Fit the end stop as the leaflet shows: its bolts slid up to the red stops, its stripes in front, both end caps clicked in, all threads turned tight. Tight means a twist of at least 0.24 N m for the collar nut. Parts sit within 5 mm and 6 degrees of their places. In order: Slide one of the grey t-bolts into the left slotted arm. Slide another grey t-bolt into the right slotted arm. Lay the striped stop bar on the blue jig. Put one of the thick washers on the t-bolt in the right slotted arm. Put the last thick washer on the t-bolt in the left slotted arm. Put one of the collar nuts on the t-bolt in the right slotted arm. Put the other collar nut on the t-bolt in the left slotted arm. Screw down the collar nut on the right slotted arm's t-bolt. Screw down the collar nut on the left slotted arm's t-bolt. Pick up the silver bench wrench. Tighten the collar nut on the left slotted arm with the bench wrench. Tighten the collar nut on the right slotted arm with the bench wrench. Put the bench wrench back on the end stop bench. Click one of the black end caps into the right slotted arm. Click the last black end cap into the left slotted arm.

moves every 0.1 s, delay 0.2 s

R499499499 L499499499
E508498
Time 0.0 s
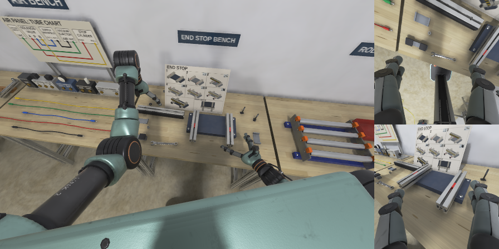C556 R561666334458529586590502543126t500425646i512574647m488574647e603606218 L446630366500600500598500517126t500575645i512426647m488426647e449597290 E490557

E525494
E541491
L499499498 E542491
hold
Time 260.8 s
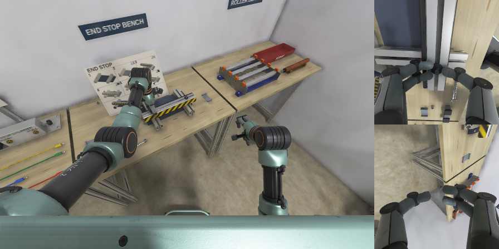C554 R560632340502577564469440574020t500481630i512518630m488518631e562629235 L450650383500600500550500413017t500519630i512485631m488485632e445594303 E500554

L498476496503499500500
L496474493506499500500
L493480489511499501500i500499500m500499500
L490488487514499501500t500500501
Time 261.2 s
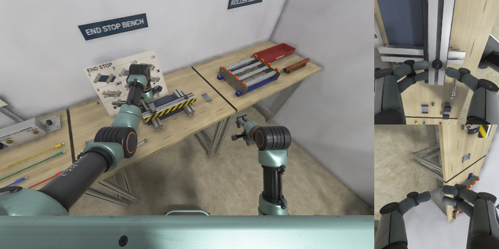C554 R560632340502577564469440574020t500481630i512518630m488518631e562629235 L449642382500600505551504414031t500525629i512476630m488476631e445597300 E500554

L490493485515499500500
L488492485517499500500
L486491482521499500500
L484490479525499501500
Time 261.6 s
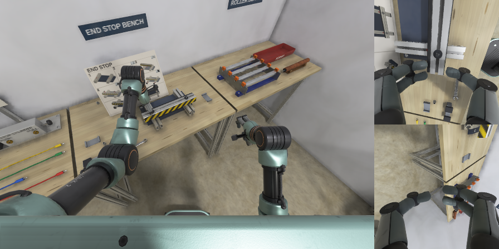C554 R560632340502577564469440574020t500481630i512518630m488518631e562629235 L445638378500597523552520417032t500525630i512476630m488476631e444611288 E500554

L483489477527499501500
L483489477526499500500
L487491482521499500500
L492494489514499500500
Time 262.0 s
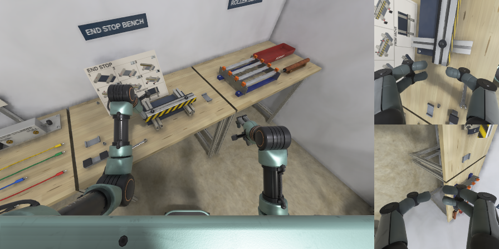C554 R560632340502577564469440574020t500481630i512518630m488518631e562629235 L439634371498583556552548430032t500525630i512476630m488476631e439624265 E500554

L496497496507500500500
hold
hold
hold
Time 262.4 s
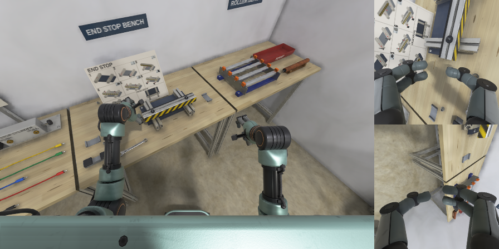C554 R560632340502577564469440574020t500481630i512518630m488518631e562629236 L436632367498572569553560440032t500525630i512476630m488476631e436626256 E500554

hold
B500503505
B501508515
B502516528
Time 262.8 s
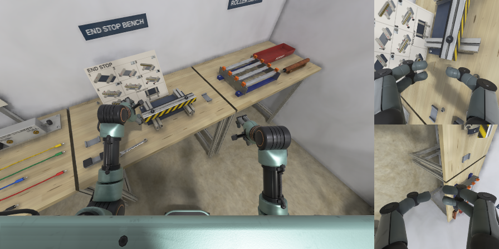C554 R560632340502577564469440574020t500481630i512518630m488518631e562629235 L435631367498572569553560440032t500525630i512476630m488476631e435626256 E500554

L497500499 B502523540
B502530552
B502535562
B502539570
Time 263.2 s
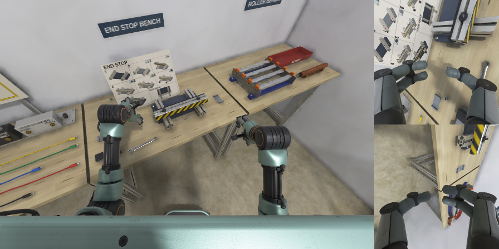C554 R560632340501577564469440574020t500481630i512518630m488518631e561629235 L435632367498572569553560440032t500525630i512476630m488476631e435626256 E500554

B502543576
B502545580
B502545581
B501545580
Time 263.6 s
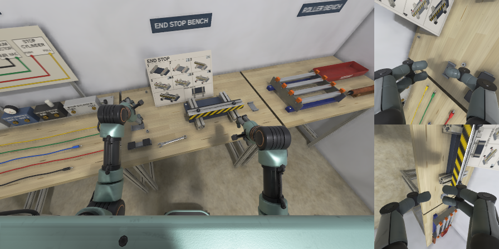C554 R560632340502577564469440574020t500481630i512518630m488518631e565629233 L436632367498572569553560439032t500525630i512476630m488476631e439626257 E500554

B501544579
B501540572
B502535564
B502531556
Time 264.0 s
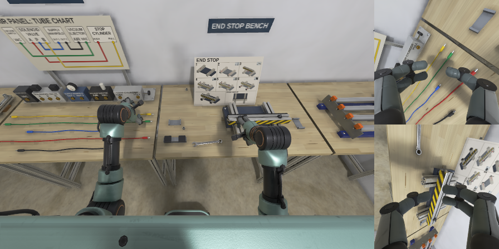C554 R561632340502577564469440574020t500481630i512518630m488518631e563629235 L436632367498572569553559439032t500525630i512476630m488476631e437626256 E500554

B502526546
B502519534
B501511521
hold
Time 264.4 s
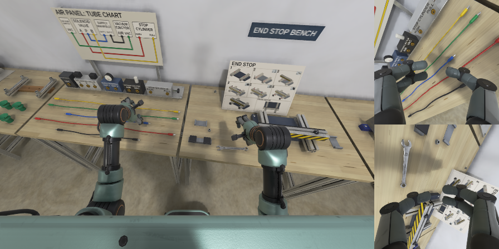C554 R561632340502577564469440574020t500481630i512518630m488518631e564629234 L436632367498572569553559439032t500525630i512476630m488476631e438626256 E500554

hold
hold
hold
hold
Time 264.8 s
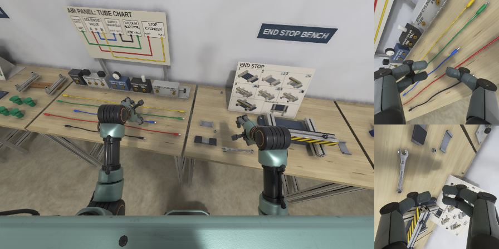C554 R560632340502577564469440574020t500481630i512518630m488518631e561629235 L435631367498572569553560440032t500525630i512476630m488476631e435626256 E500554

hold
hold
hold
hold
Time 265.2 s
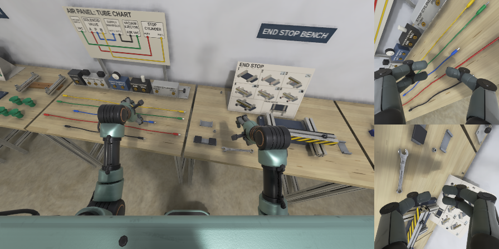C554 R561632340502577564469440574020t500481630i512518630m488518631e562629235 L436632367498572569553560440032t500525630i512476630m488476631e436626256 E500554

R498502502498503502500t500496500i500504500m500504500
R495506505496506505500
R490512512492513509500m500504500
R487519517488519513500
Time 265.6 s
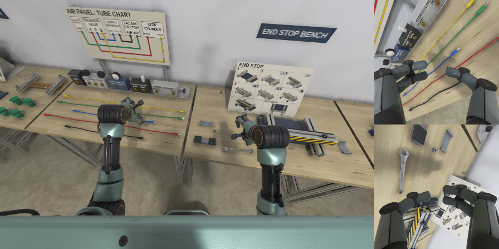C554 R559633341502579562474441576024t500479630i512520630m488520631e559629238 L436631367498572569553560440032t500525630i512476630m488476631e436626256 E500554

R483524523485525516500
R482528526482529517500
R480529527481532515500
R480529527481533513500
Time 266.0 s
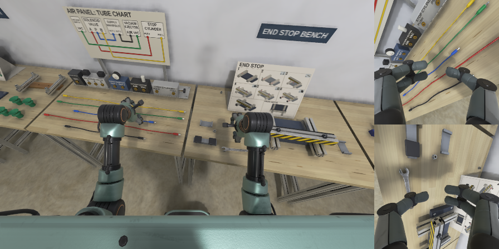C554 R553643350501590544513457589028t500477630i512522630m488522631e550627253 L436632367498572569553560440032t500525630i512476630m488476631e436626256 E500554

R480529526482534511500
R481528525482534509500
R482527523483532506500
R486522520486527504500
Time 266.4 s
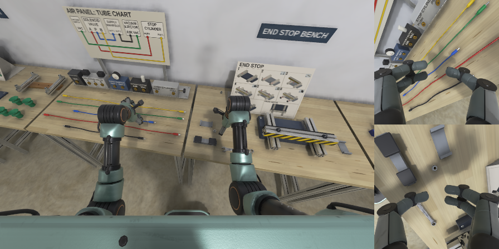C554 R545656361501599517560486579028t500477630i512522630m488522631e546619274 L436632367498572569553560440032t500525630i512476630m488476631e436626256 E500554

R490516514490520502500
R494509507494512501500
R497504502
R499501500500502500500
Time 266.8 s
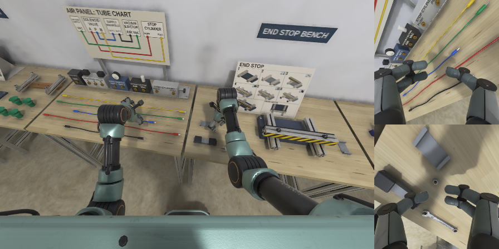C554 R540664367500600499582500558028t500477630i512522630m488522631e546610287 L436632367498572569553560440032t500525630i512476630m488476631e436626255 E500554

hold
hold
hold
hold
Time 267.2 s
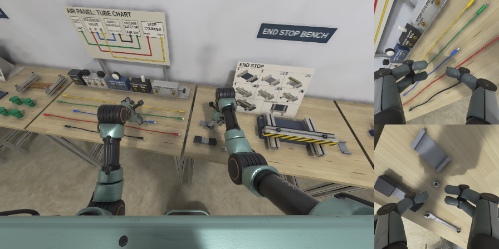C554 R540664367500600500582500557028t500477630i512522630m488522631e546610287 L436632367498572569553560440032t500525630i512476630m488476631e436626256 E500554

hold
hold
hold
R501499498
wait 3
R500501499500504500500
R500503499500510500500
R501506499500519500500
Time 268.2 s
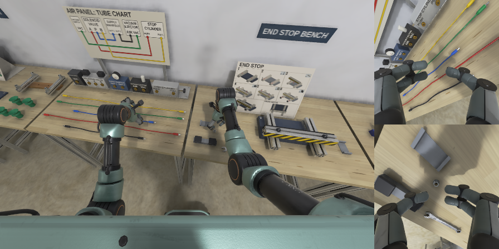C554 R540665367500600500584500554028t500477630i512522630m488522631e546610287 L436632367498572569553560440032t500525630i512476630m488476631e436626256 E500554

R501509498500528501500
R501512498500536501500
R501513498501538500500
R501515498501531500500
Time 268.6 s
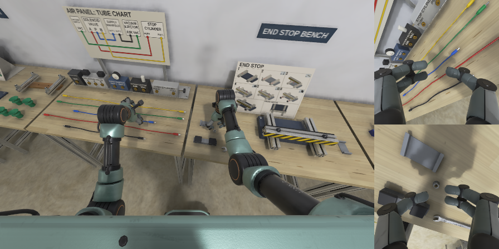C554 R540669367499600500599501515028t500477630i512522630m488522631e547610287 L436632367498572569553560440032t500525630i512476630m488476631e436626256 E500554

R501516498500522500500
R501516499500512500500
R500513500
R500507499
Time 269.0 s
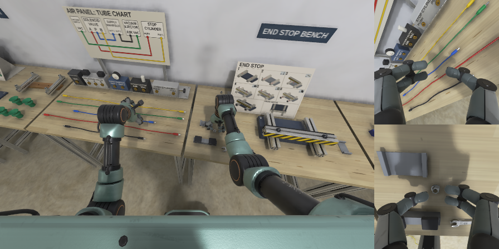C554 R541676366500600500599500487028t500477630i512522630m488522631e547610287 L436632367498572569553560440032t500525630i512476630m488476631e436626256 E500554

R500501499500500500500
R500499498
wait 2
R500500499
R500502499
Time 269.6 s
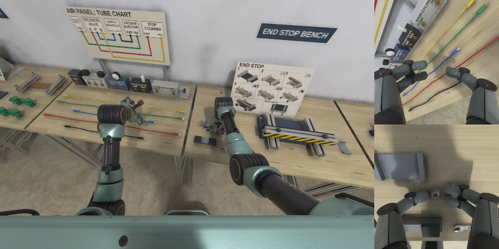C554 R541677366500600500599500487028t500477630i512522630m488522631e547610287 L436632367498572569553560440032t500525630i512476630m488476631e436626256 E500554

R500503499
R500503499
R500503499
R500503499
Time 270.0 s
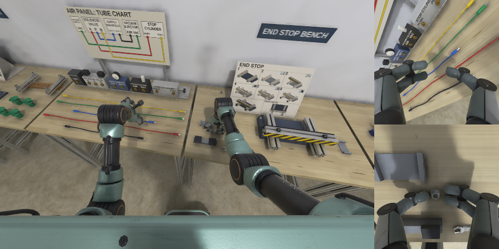C554 R540678366500600500599500487028t500477630i512522630m488522631e548610287 L436632367498572569553560440032t500525630i512476630m488476631e436626256 E500554

R500499499
Rt500499500
hold
hold
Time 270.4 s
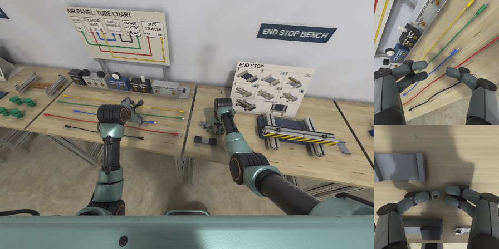C554 R540678367500600500599500487028t500477629i512522630m488522630e548610288 L436632367498572569553560440032t500525630i512476630m488476631e436626256 E500554

hold
hold
R501497499
R501496499
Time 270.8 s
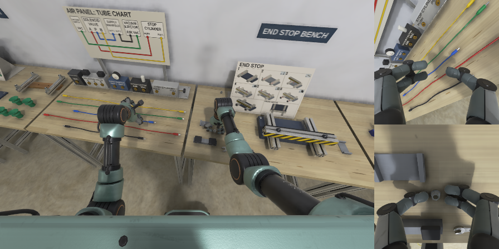C554 R540678366500600500599500487028t500477629i512522630m488522630e547610287 L436631367498572569553560440032t500525630i512476630m488476631e436626256 E500554

hold
hold
hold
Rt500505500i500495500m500495500
